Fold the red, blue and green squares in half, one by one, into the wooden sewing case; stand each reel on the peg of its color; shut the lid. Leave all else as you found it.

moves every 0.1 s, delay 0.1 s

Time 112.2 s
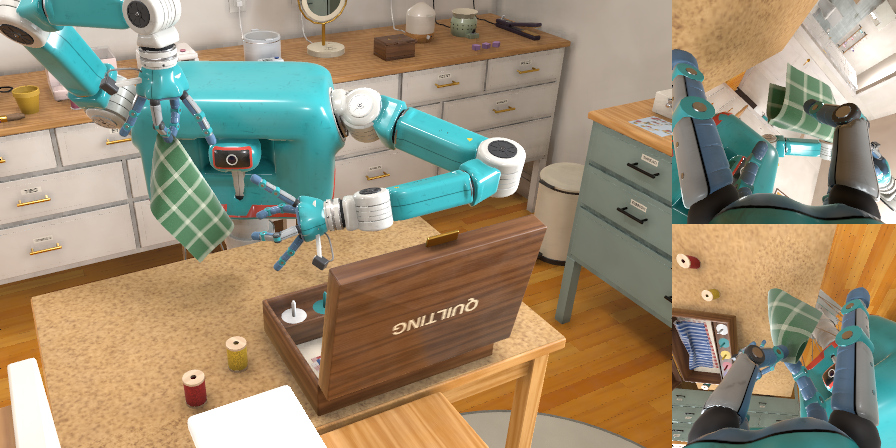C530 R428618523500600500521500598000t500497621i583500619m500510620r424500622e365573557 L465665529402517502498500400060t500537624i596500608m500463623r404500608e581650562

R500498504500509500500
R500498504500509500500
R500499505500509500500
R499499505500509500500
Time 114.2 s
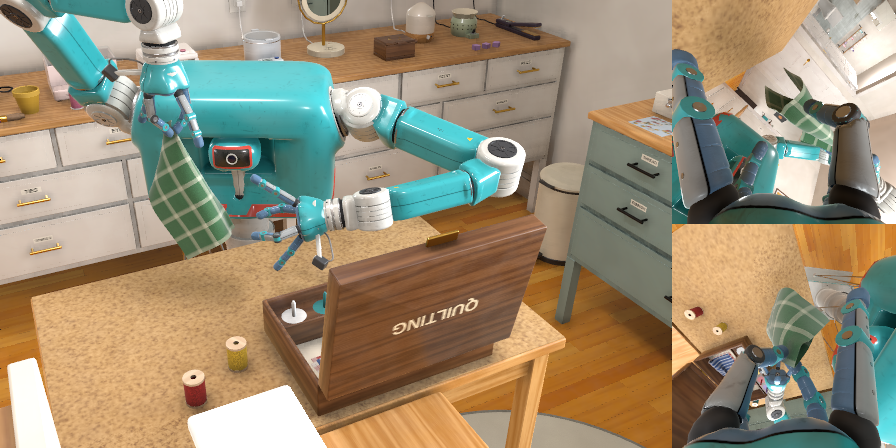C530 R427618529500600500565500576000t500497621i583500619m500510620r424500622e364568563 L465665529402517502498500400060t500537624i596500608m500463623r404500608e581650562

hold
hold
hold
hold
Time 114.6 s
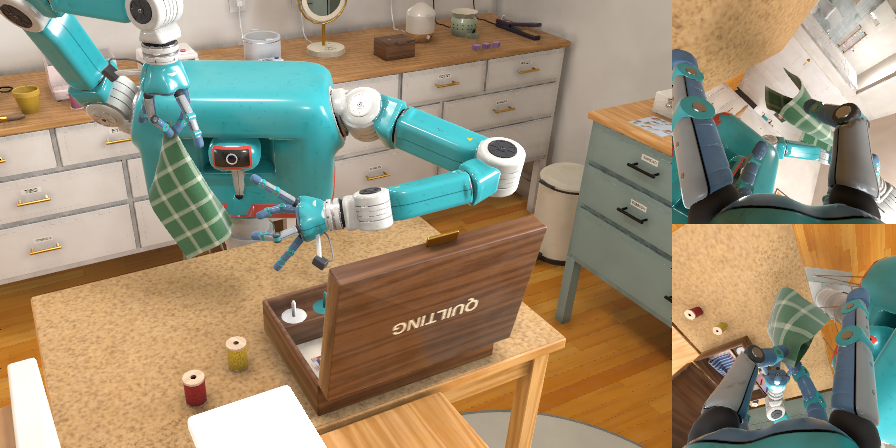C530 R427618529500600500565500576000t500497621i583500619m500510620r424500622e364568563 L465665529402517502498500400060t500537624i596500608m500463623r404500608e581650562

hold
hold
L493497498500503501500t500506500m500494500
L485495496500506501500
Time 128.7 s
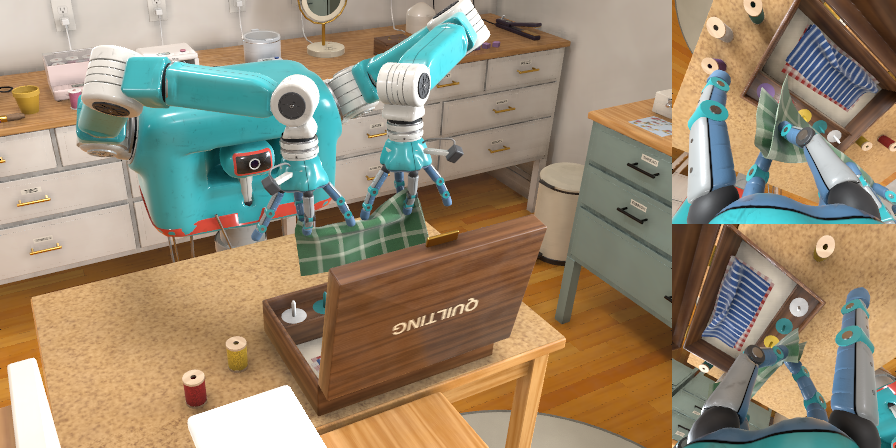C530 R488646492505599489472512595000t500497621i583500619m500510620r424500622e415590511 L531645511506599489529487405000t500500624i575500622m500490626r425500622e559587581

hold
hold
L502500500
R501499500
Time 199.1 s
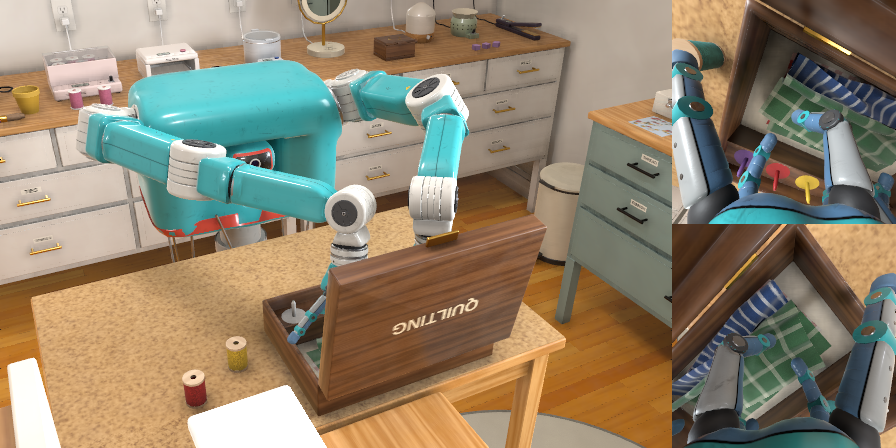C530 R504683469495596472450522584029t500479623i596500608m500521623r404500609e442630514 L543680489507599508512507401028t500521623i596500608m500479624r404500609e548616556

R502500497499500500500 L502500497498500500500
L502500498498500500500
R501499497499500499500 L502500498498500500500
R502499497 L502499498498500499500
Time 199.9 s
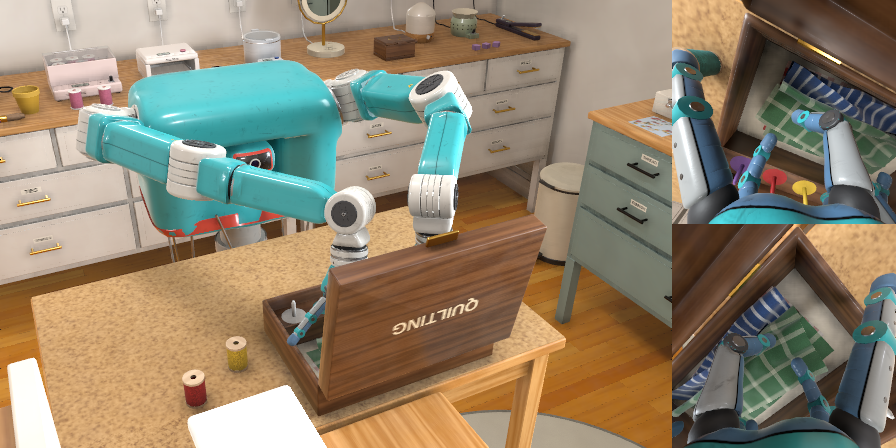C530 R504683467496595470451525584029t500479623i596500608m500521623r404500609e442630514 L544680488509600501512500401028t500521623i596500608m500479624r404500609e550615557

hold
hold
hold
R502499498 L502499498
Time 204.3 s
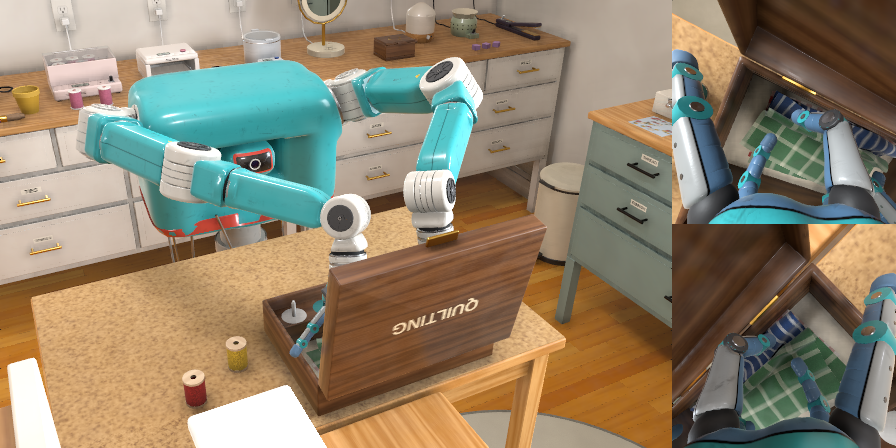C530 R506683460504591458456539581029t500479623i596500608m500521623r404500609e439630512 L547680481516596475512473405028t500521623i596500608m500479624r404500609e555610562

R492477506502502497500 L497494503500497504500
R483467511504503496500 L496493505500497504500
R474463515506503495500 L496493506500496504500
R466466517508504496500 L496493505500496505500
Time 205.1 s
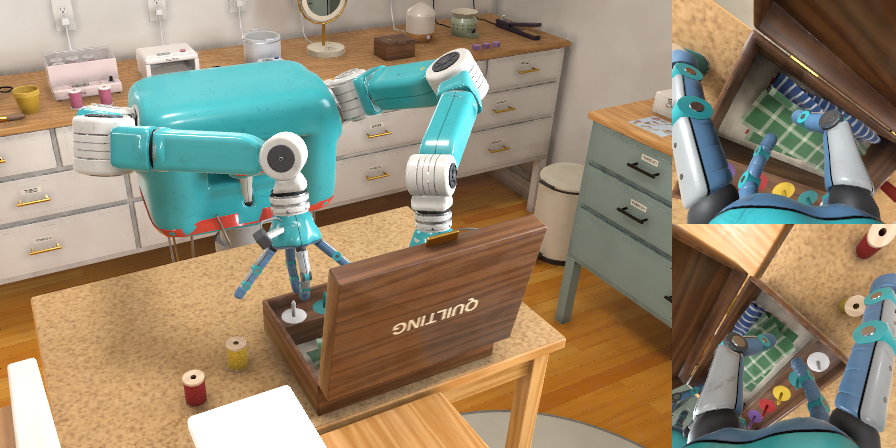C530 R484660472510596472469529590029t500479623i596500608m500521623r404500609e410611498 L543674486507597475525475407028t500521623i596500608m500479624r404500609e558607566

R454483516508508499500 L495495501500495508500
R452489515507509500500 L494497500501495509500
R451494514507510502500 L494499498502495509500
R450496513507511502500 L494500498502495509500
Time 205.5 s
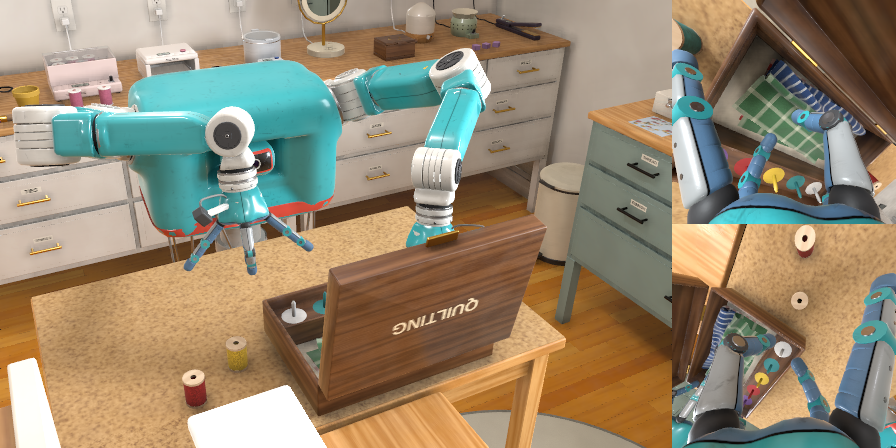C530 R463654480509598481481521596029t500479623i596500608m500521623r404500609e390606495 L540673486497597476535479409028t500521623i596500608m500479624r404500609e560607567

R450496513506511502500 L493500498501495509500
R450496513506511502500 L494499498501495509500
R450496513506511502500 L494499498501495509500
R450496513506511501500 L494499498501495509500
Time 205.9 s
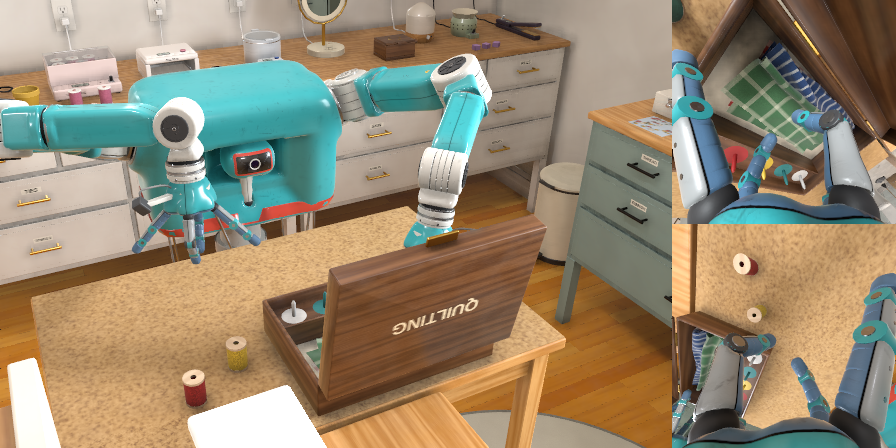C530 R441653486504599488497512599029t500479623i596500608m500521623r404500609e370604497 L537673486486596477544486411028t500521623i596500608m500479624r404500609e560610567

R451496513506511501500 L494499498501495509500
R451495513506510502500 L493499498501495509500
R454496512505510502500 L493499498502495509500
R463497510504508502500 L494500498501495509500
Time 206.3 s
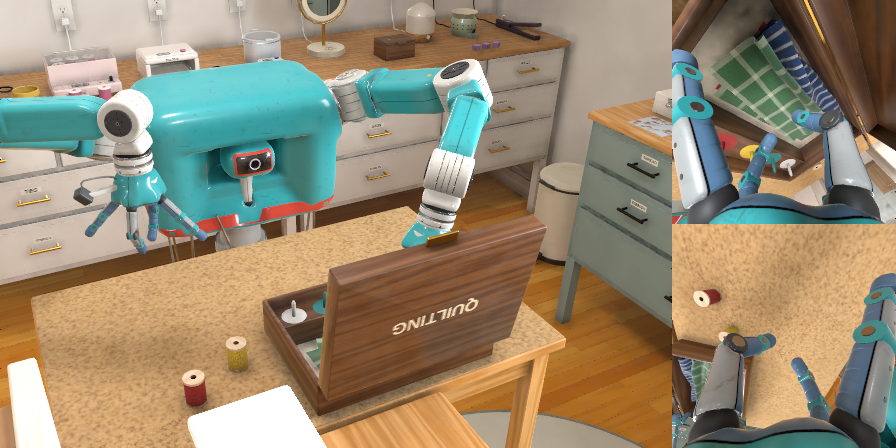C530 R419651492501600496513504599029t500479623i596500608m500521623r404500609e350605504 L533672485475594477552493415028t500521623i596500608m500479624r404500609e562612567

R474497507504506501500 L495502497500495509500
R487498503 L498506497499495508500
L500510497498495507500
L500512497497494506500
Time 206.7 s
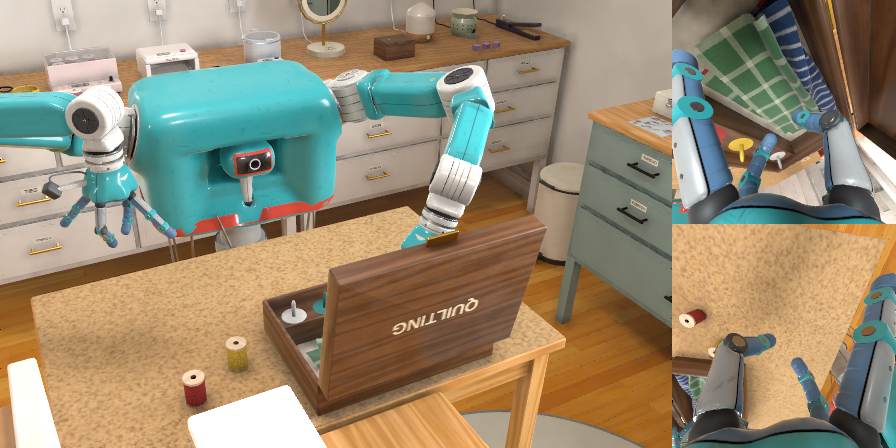C530 R409651495500600500520500598029t500479623i596500608m500521623r404500609e340606510 L531674484466590475558499419028t500521623i596500608m500479624r404500609e563615567

L501514497496494506500
L502513498496495505500
L502511498496495504500
L501506498
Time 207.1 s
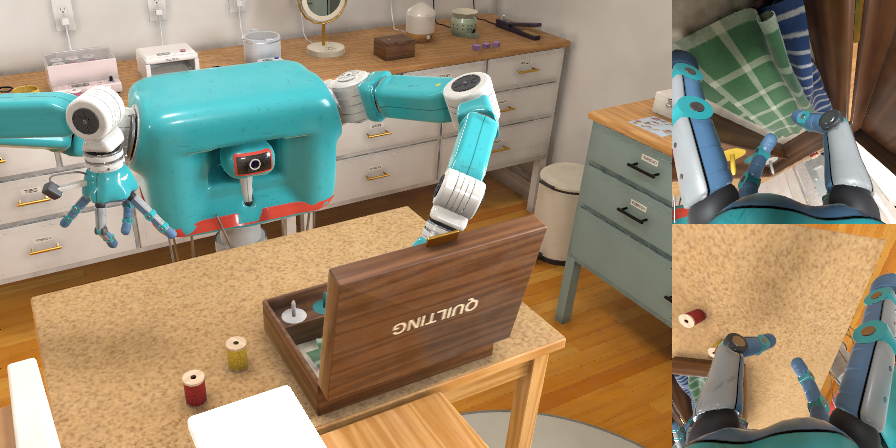C530 R409651495500600500520500598029t500479623i596500608m500521623r404500609e340606510 L531679483461586467565500424028t500521623i596500608m500479624r404500609e567619569

hold
hold
hold
hold
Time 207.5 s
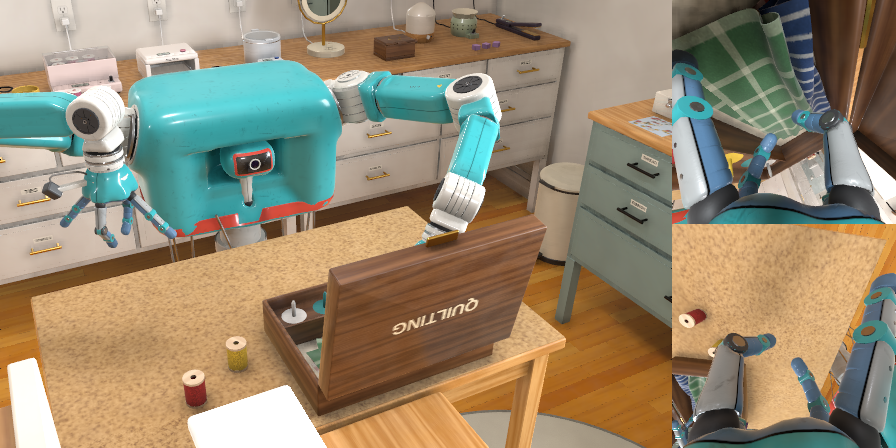C530 R409651495500600500520500598029t500479623i596500608m500521623r404500609e340606510 L531681483461585465566500425028t500521623i596500608m500479624r404500609e568620570

hold
L501500498
hold
hold
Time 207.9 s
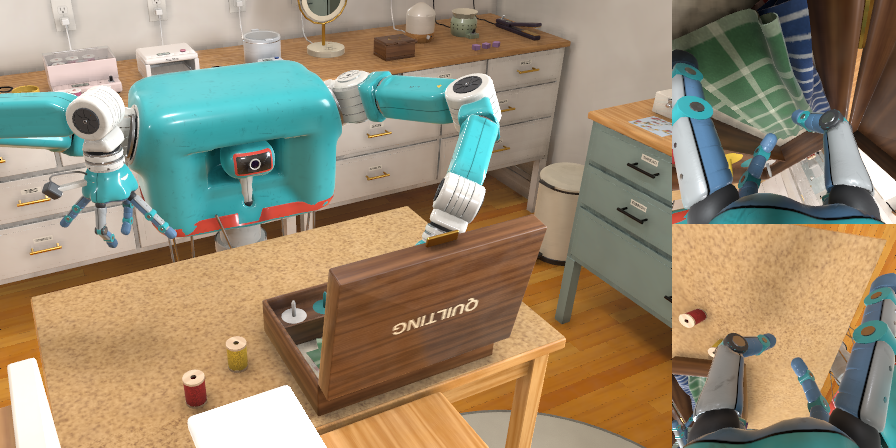C530 R409651495500600500520500598029t500479623i596500608m500521623r404500609e340606510 L531681482461585465566499425028t500521623i596500608m500479624r404500609e568620570

hold
hold
L501502499
L501504499
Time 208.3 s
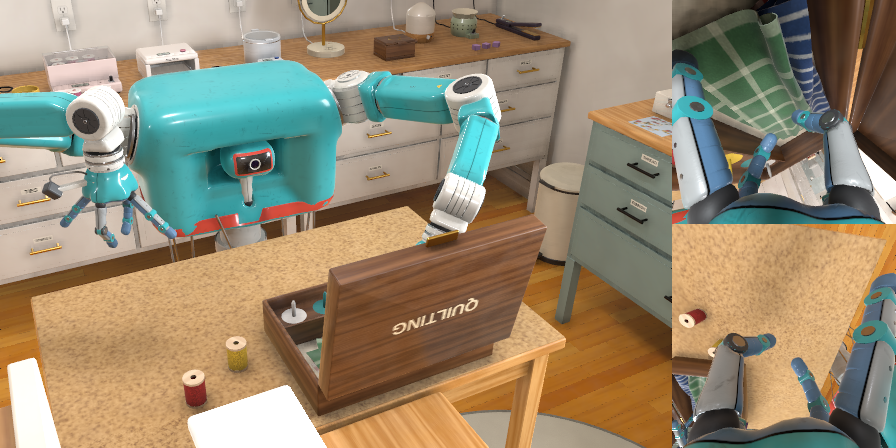C530 R409651495500600500520500598029t500479623i596500608m500521623r404500609e340606510 L531681482461585465566499425028t500521623i596500608m500479624r404500609e568621570

L501505499
L501505500
L501505500
L501505499
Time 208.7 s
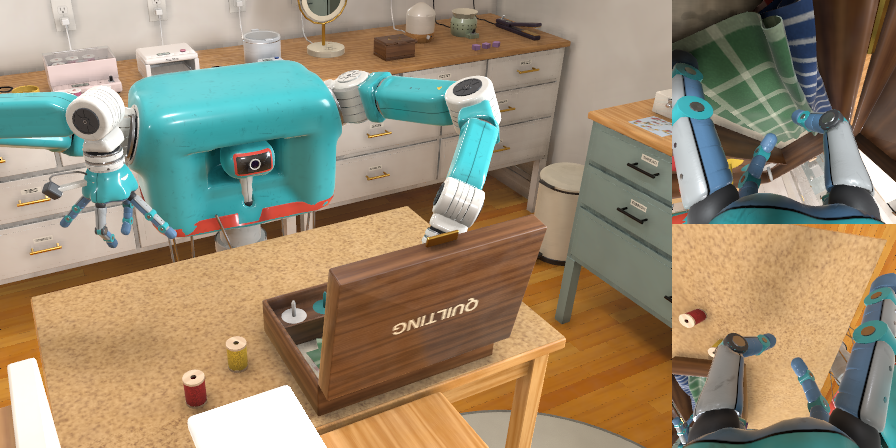C530 R409651495500600500520500598029t500479623i596500608m500521623r404500609e340606510 L531683483461585465566499425028t500521623i596500608m500479624r404500609e568622570

L501505499
L501505499
L501504499
L501500499
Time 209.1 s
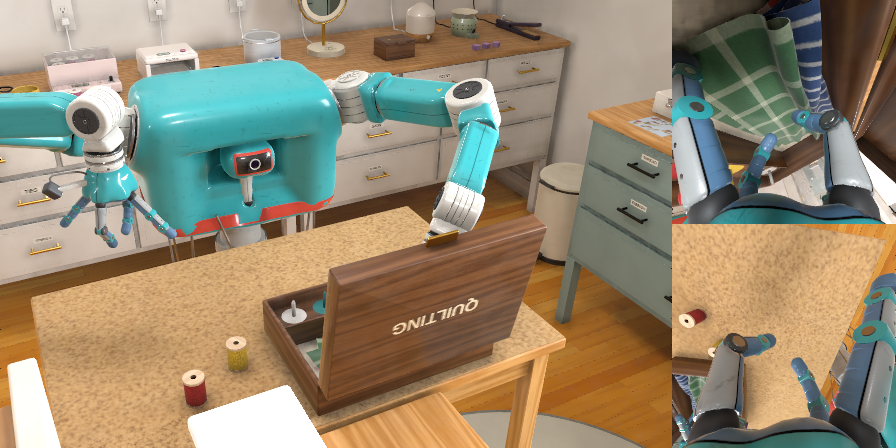C530 R409651495500600500520500598029t500479623i596500608m500521623r404500609e340606510 L531685482461585465566499425028t500521623i596500608m500479624r404500609e568623569

hold
hold
hold
hold
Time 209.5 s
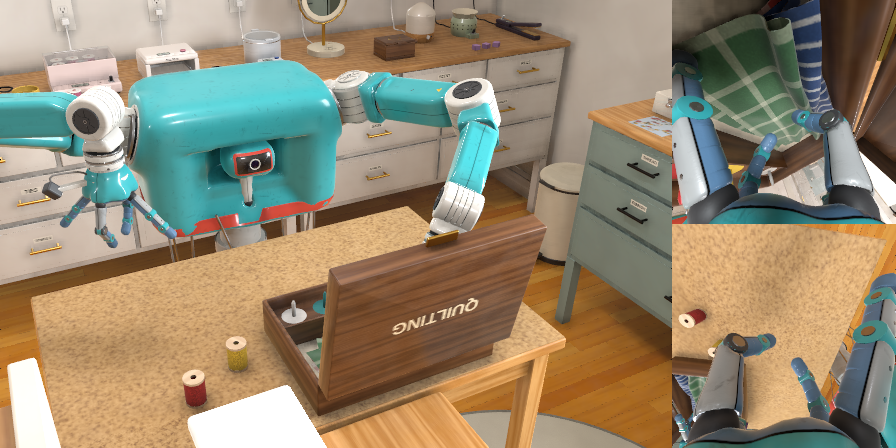C530 R409651495500600500520500598029t500479623i596500608m500521623r404500609e340606510 L531685482461585465566499425028t500521623i596500608m500479624r404500609e568623569

hold
L499500502
L497500505
L496500507500500501500
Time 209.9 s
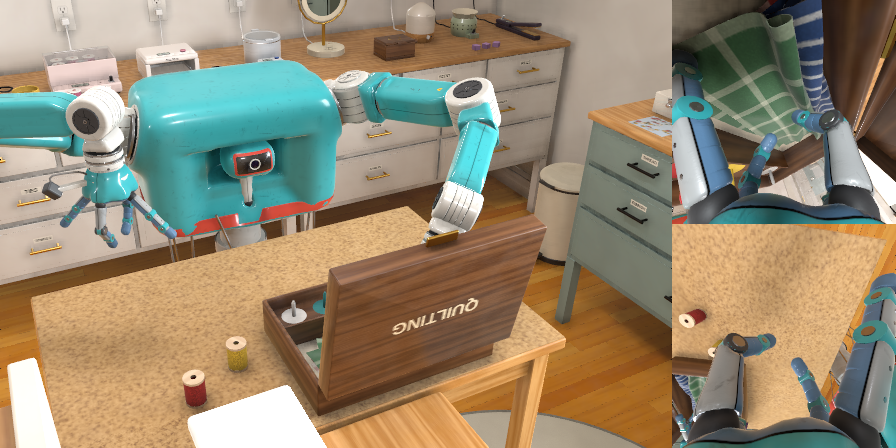C530 R409651495500600500520500598029t500479623i596500608m500521623r404500609e340606510 L530685483461585465566499425028t500521623i596500608m500479624r404500609e568622569

L496500507
L497500506
L497500506
L496500506
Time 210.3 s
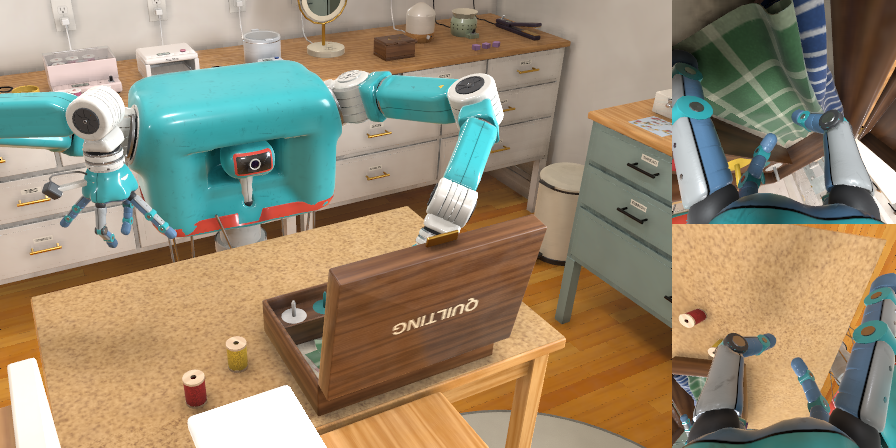C530 R409651495500600500520500598029t500479623i596500608m500521623r404500609e340606510 L529685486461585465566500425028t500521623i596500608m500479624r404500609e569621571

L497500505
L498500503
hold
hold
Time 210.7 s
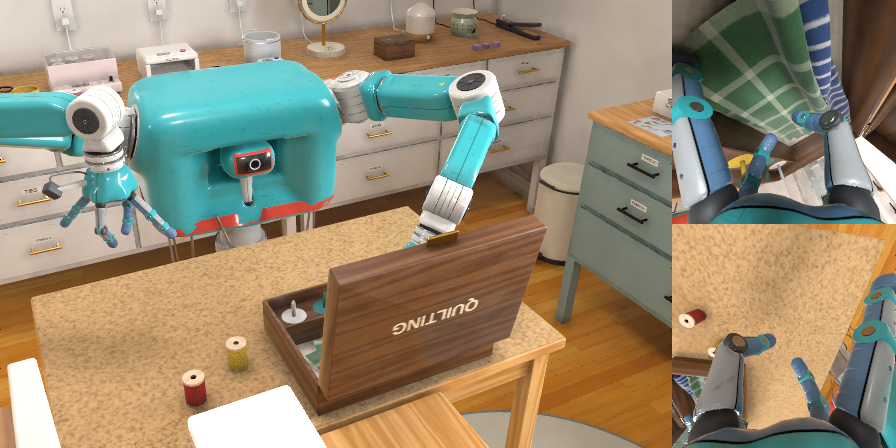C530 R409651495500600500520500598029t500479623i596500608m500521623r404500609e340606510 L527685488461585465566500425028t500521623i596500608m500479624r404500609e570620573

hold
hold
L501490499
L501480499500500500500
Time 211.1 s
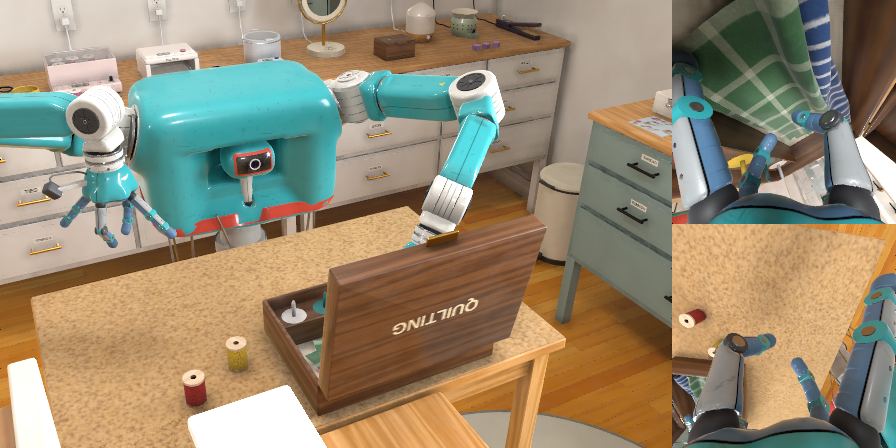C530 R409651495500600500520500598029t500479623i596500608m500521623r404500609e340606510 L527684488461585465566500425028t500521623i596500608m500479624r404500609e570620573

L502474500501502497500
L503475501503505494500
L504479502504507492500
L504484502504509490500
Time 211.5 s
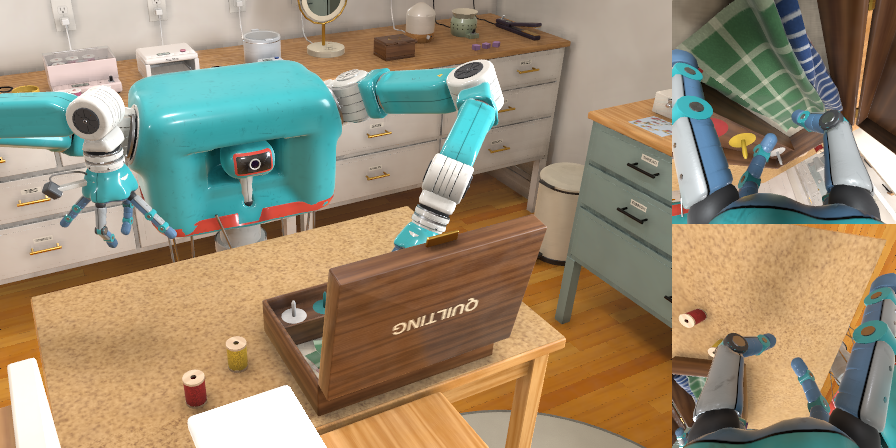C530 R409651495500600500520500598029t500479623i596500608m500521623r404500609e340606510 L528674489464588469562498422028t500521623i596500608m500479624r404500609e569615573

L505486503504509489500
L505486503505509489500
L505487503505509490500
L506490502504510490500
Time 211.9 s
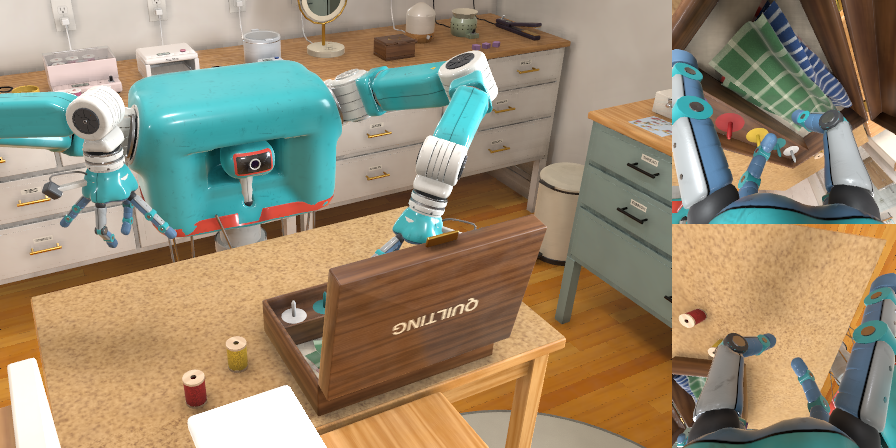C530 R409651495500600500520500598029t500479623i596500608m500521623r404500609e340606510 L530668491475595479551495414028t500521623i596500608m500479624r404500609e564609571

L508492503503510490500
L509493503503511490500
L509494503503511490500
L509494503503511490500
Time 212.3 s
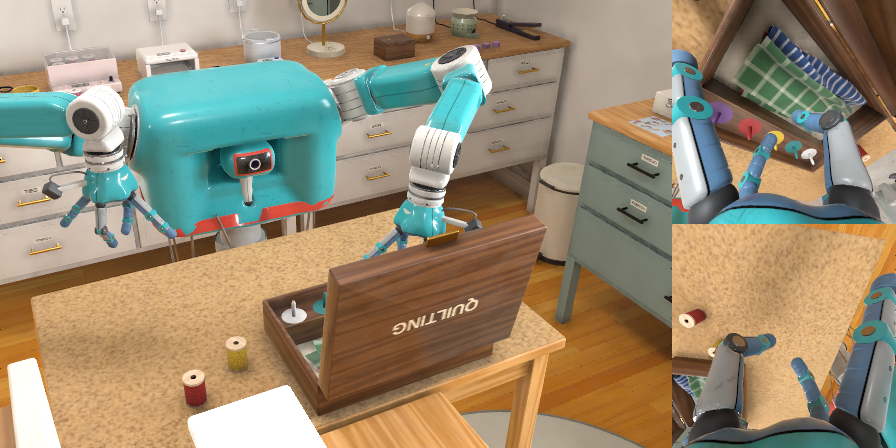C530 R409651495500600500520500598029t500479623i596500608m500521623r404500609e340606510 L533665493487598487536493407028t500521623i596500608m500479624r404500609e560606569

L508494503503511491500
L508494503503510491500
L508495502502509492500
L506496501502507494500
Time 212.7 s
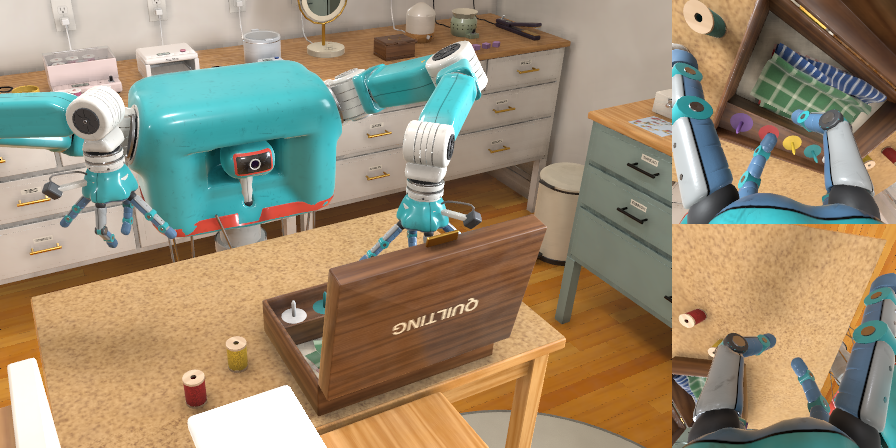C530 R409651495500600500520500598029t500479623i596500608m500521623r404500609e340606510 L536663495499600492520493402028t500521623i596500608m500479624r404500609e558604567

hold
hold
L501500499500500500500
hold
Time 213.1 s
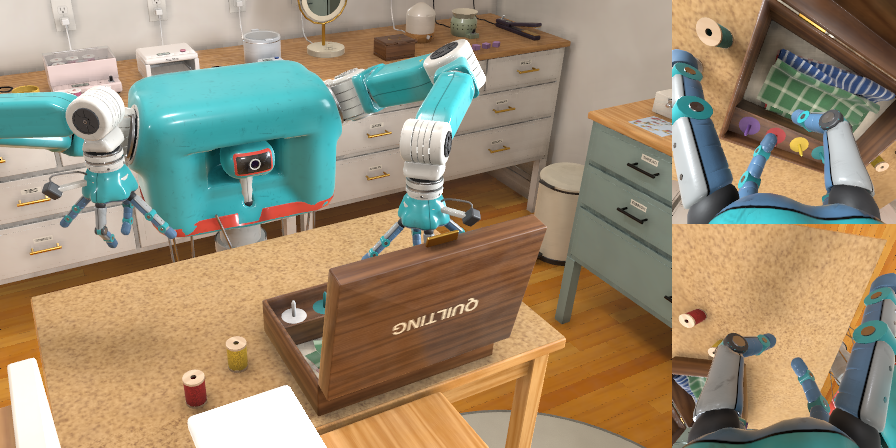C530 R409651495500600500520500598029t500479623i596500608m500521623r404500609e340606510 L537662495502600494515493401028t500521623i596500608m500479624r404500609e557603567

hold
Lt500508503i497500503m500493502r503500503
Lt500524505i489500508m500476504r510500507
Lt500541502i482500512m500459502r518500512
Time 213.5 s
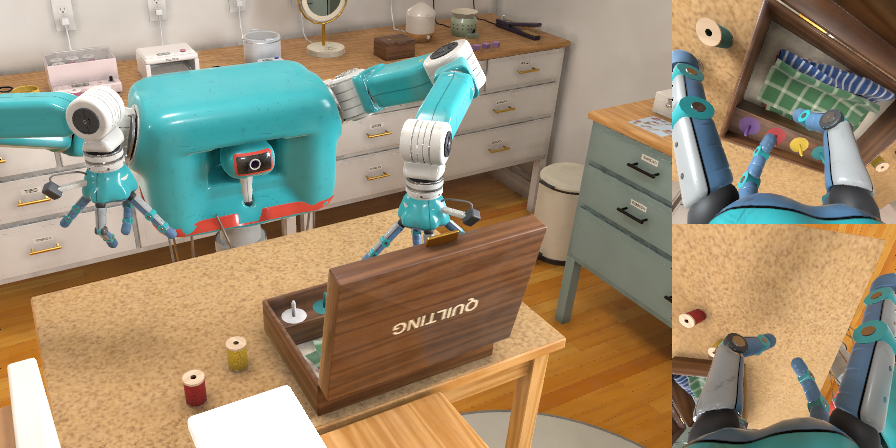C530 R409651495500600500520500598029t500479623i596500608m500521623r404500609e340606510 L537662495502600494515493401036t500525625i595500609m500476625r405500610e557603567

Lt500541498i480500512m500457498r520500512
Lm500469496
Lt500515496i492500504m500484496r508500504
hold
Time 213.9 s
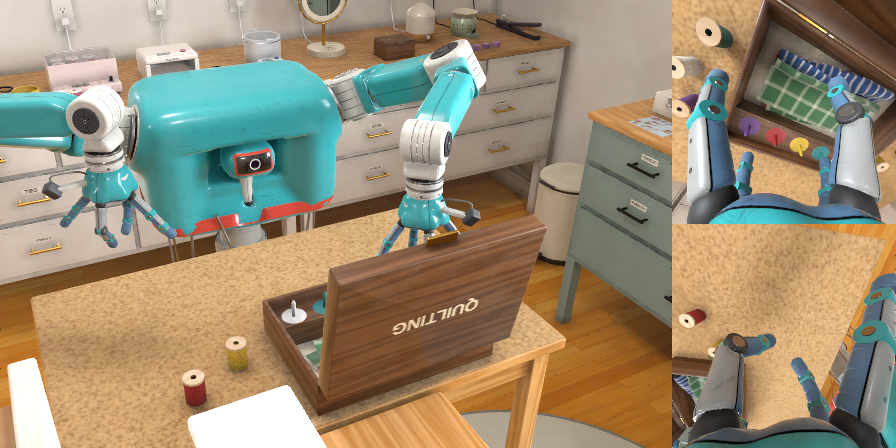C530 R409651495500600500520500598029t500479623i596500608m500521623r404500609e340606510 L537662495502600494515493401124t500569625i575500622m500431625r425500623e557603567

hold
L506500503500496500500t500496499i495500500m500503499r505500500
L512501506500492500500t500487500i487500500m500511499r512500500
L517501509501488501500
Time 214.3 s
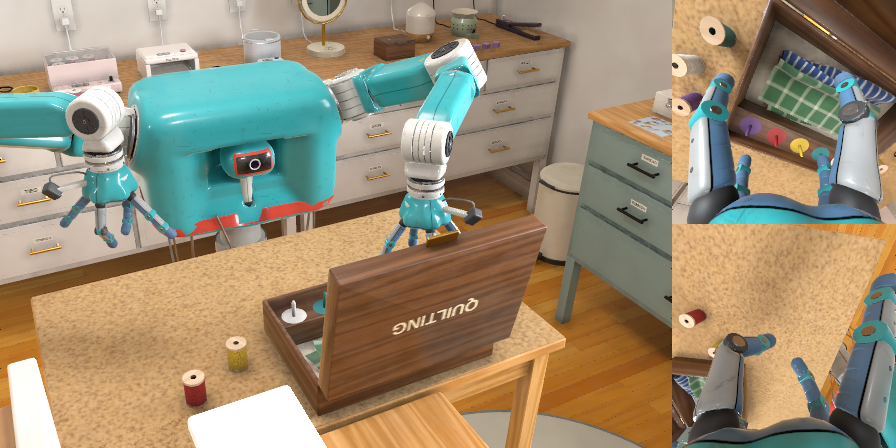C530 R409651495500600500520500598029t500479623i596500608m500521623r404500609e340606510 L539662496503600494519493402126t500570623i570500623m500431624r430500624e557603567

L521501511501485501500t500490500i489500500m500511500r510500500
L522502513501483501500t500494500i489500500m500511500r510500500
L522501513501482501500t500495500i488500500m500512500r511500500
L522501513501483501500t500495500i489500500m500511500r510500500e510495514
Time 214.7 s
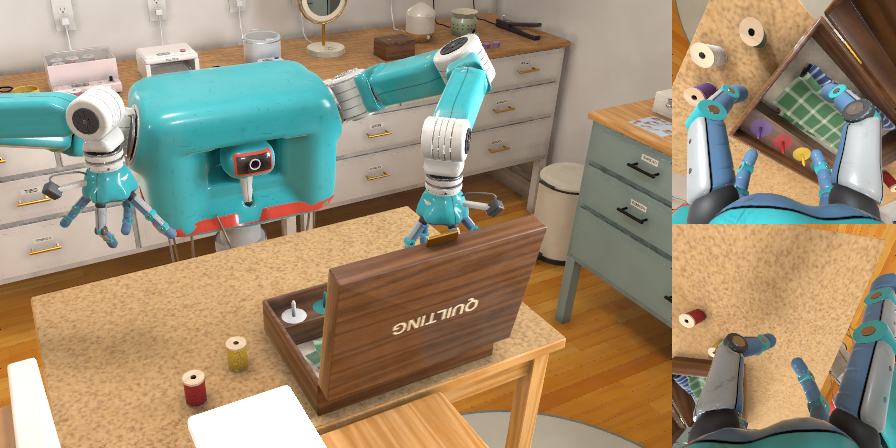C530 R409651495500600500520500598029t500479623i596500608m500521623r404500609e340606510 L547663501503600495541495409099t500557624i555500623m500445623r444500624e562602572

L523501512501483501500t500494500i489500500m500512500r510500500e510495515
L523502512501483501500t500493500i489500500m500511500r511500500e510497514
L523502513501482501500t500492500i495500500m500505500r510500500
L523502513501482501500t500491500i495500500m500504500r505500500
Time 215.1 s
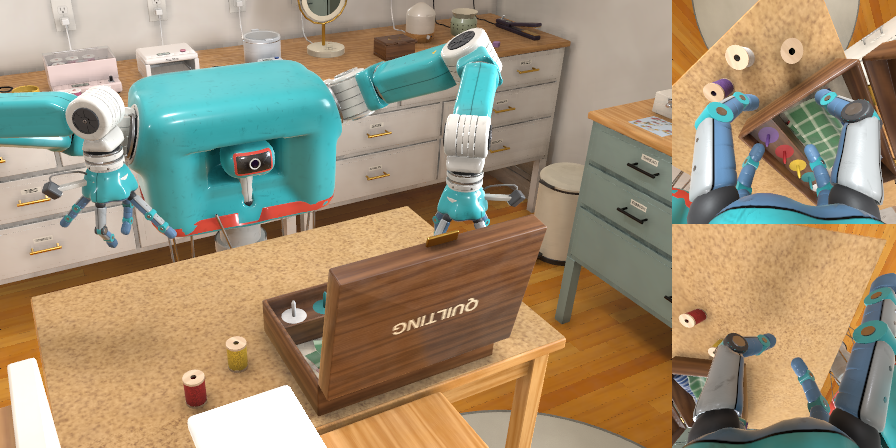C530 R409651495500600500520500598029t500479623i596500608m500521623r404500609e340605510 L557664507502600497563497422078t500550624i542500623m500458623r456500624e566601578

L522501513501483501500t500491500r503500500
L522502513501483501500t500501499i496500499m500504499r504500499
L523502512501483501500t500497499i490500498m500510498r510500498
L523502512501483501500i498500500m500502500r503500500
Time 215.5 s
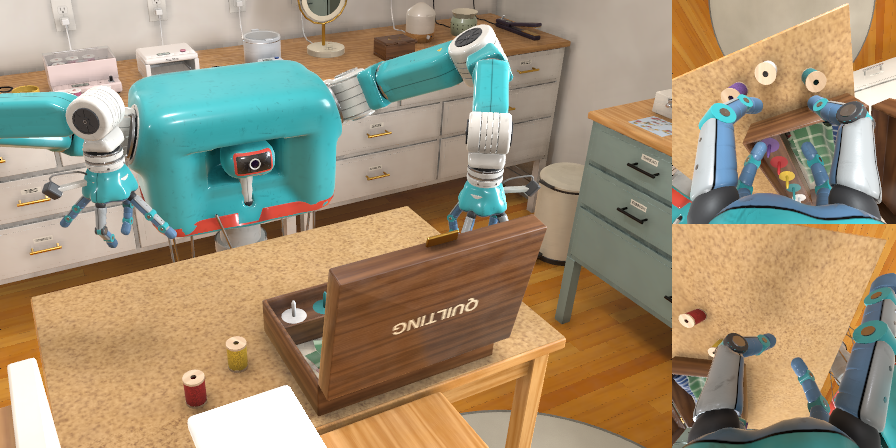C530 R409651495500600500520500598029t500479623i596500608m500521623r404500609e340605510 L566665513501600499581498441068t500543623i538500623m500462623r462500623e570601584

L523503512501483500500t500492499i494500499m500506499r506500499
L521510512500484500500t500499501i503500501m500497501r497500501
L518519511500486501500t500499501i505500501m500496501r496500501
L512524506501491501500i505500501m500495501r495500501
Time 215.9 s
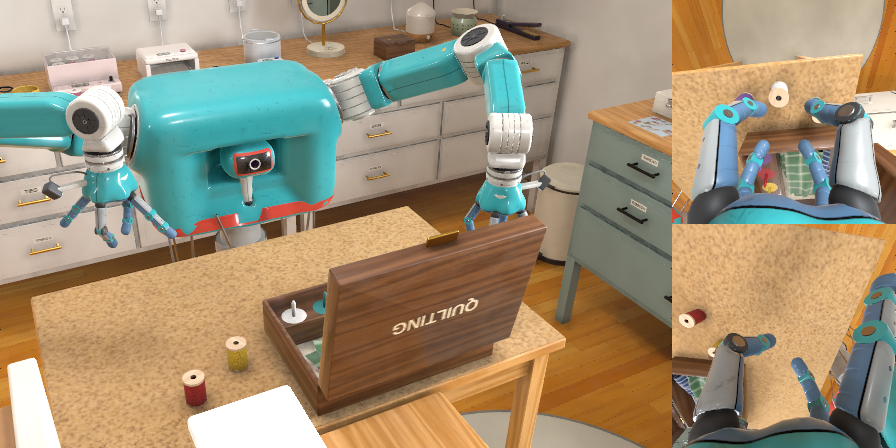C530 R409651495500600500520500598029t500479623i596500608m500521623r404500609e340605510 L575668519501600499593499463060t500539623i534500623m500465623r466500623e574602589

L506522502i503500500r497500500
L501513499
L501505500500500500500
hold
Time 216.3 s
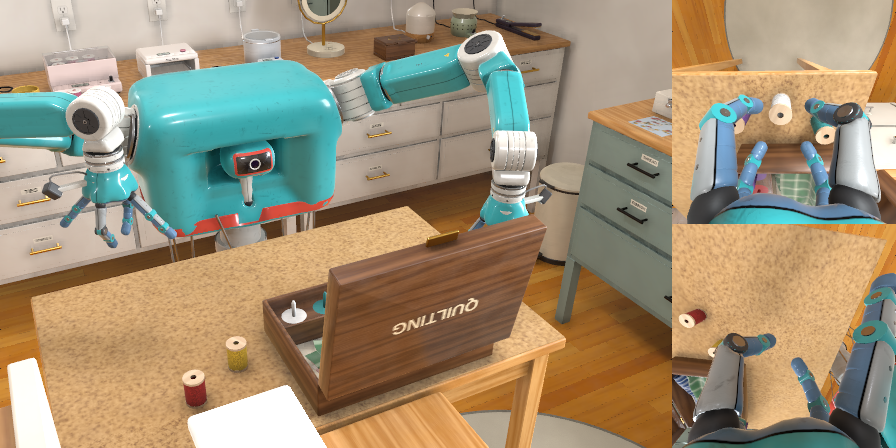C530 R409651495500600500520500598029t500479623i596500608m500521623r404500609e340606510 L576676520500600500595500468063t500538623i538500623m500462623r462500623e576605590

hold
L499508499t500495500i496500500m500504500r505500500
L497517500i495500500m500505500
L497523501t500494500i495500500m500505500r505500500e500504497
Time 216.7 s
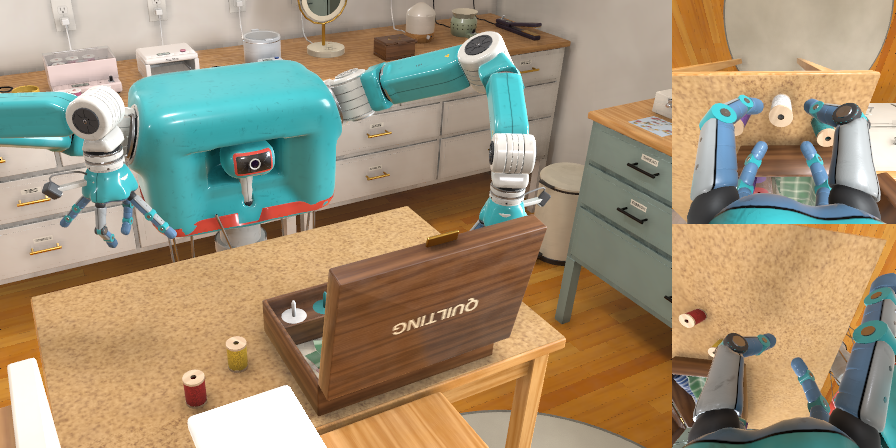C530 R409651495500600500520500598029t500479623i596500608m500521623r404500609e340605510 L576678520500600500595500468059t500536623i537500623m500463623r463500623e576606590

L499524501t500494500i495500500m500505500r505500500
L500522499t500494500i495500500m500505500r506500500
L500519499t500494500i495500500m500505500r506500500
L500511499t500494500i495500500m500505500r506500500
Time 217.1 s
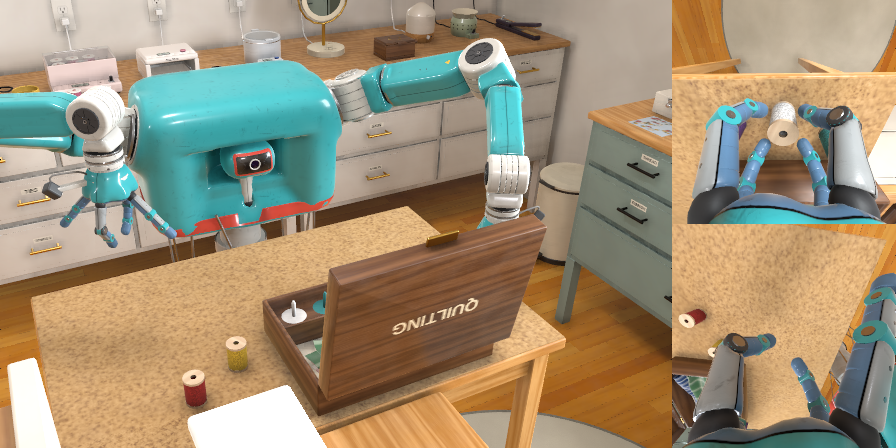C530 R409651495500600500520500598029t500479623i596500608m500521623r404500609e340606510 L575688521500600500595500468046t500529623i531500623m500469623r470500623e576609588

Lt500494500i495500500m500505500r506500500
L501500500t500494500i495500500m500505500r506500500
Lt500494500i495500500m500505500r506500500
Lt500494500i495500500m500505500r506500500
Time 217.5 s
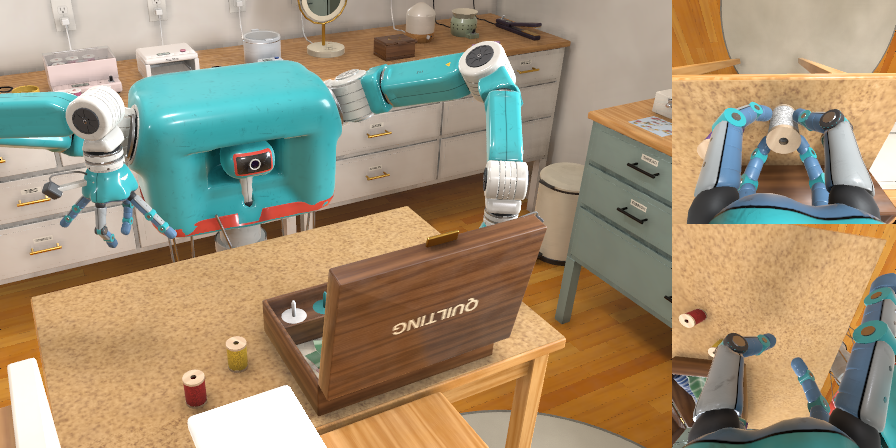C530 R409651495500600500520500598029t500479623i596500608m500521623r404500609e340606510 L575690521500600500595500468033t500521624i526500623m500475623r476500624e576610587

Lt500494500i495500500m500506500r506500500
Lt500499499i495500500m500501499r501500499
L501500499t500496498i497500499m500505498r505500498
Lt500491496i491500496m500511495r512500495
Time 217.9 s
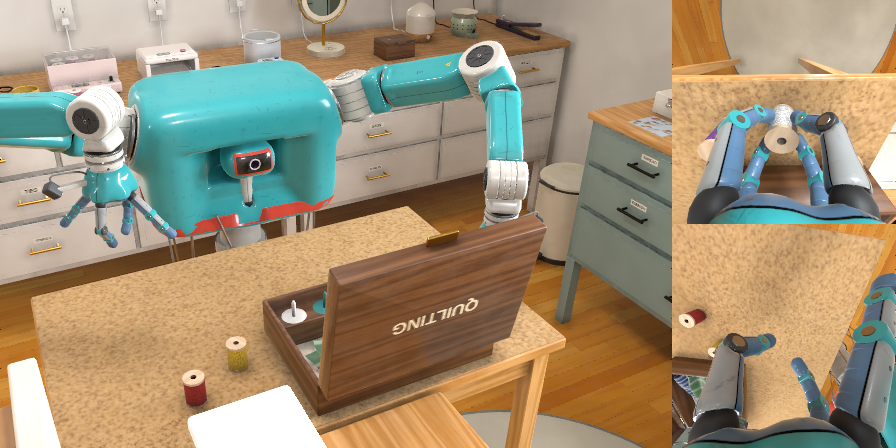C530 R409651495500600500520500598029t500479623i596500608m500521623r404500609e340606510 L575690521500600500595500468030t500519624i522500624m500476624r478500624e577610587

Lt500487494i486500493m500517493r517500492
Lt500490496i488500495m500515495r514500494
Li489500495m500515494
hold
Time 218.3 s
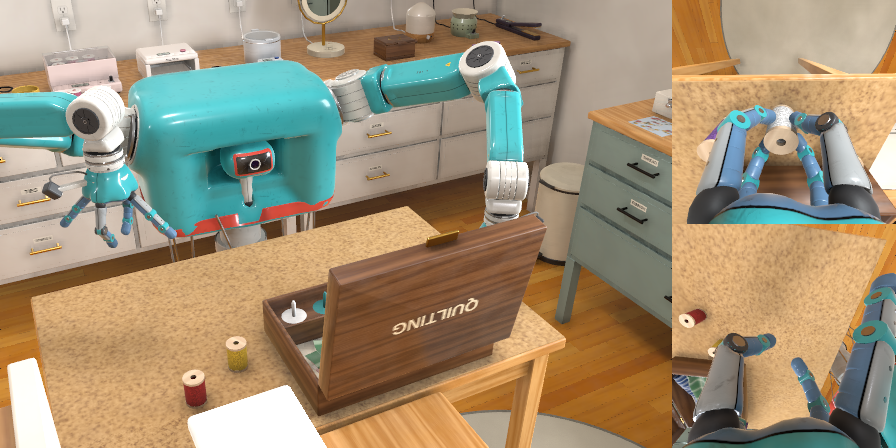C530 R409651495500600500520500598029t500479623i596500608m500521623r404500609e340606510 L575690521500600500595500468027t500517623i521500623m500476624r480500623e576610587

hold
L501486499
L500471499
L496457497
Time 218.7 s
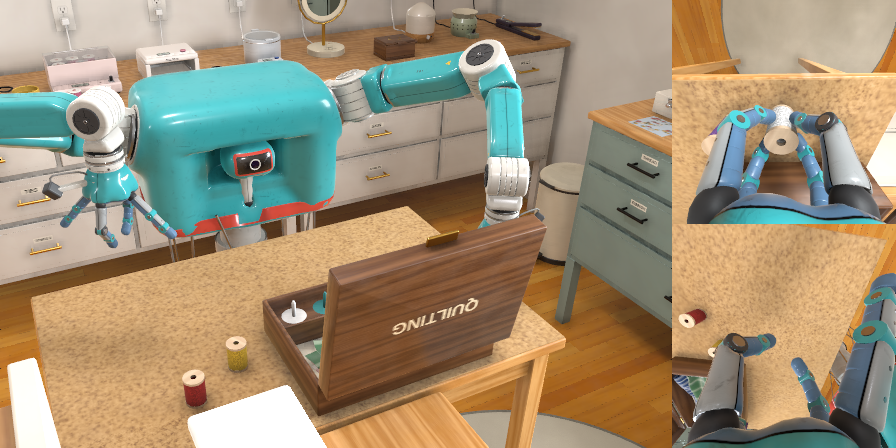C530 R409651495500600500520500598029t500479623i596500608m500521623r404500609e340606510 L575686521500600500595500468027t500517624i521500623m500477623r480500623e576609588

L490451496
L478454492
L466462487
L456476484
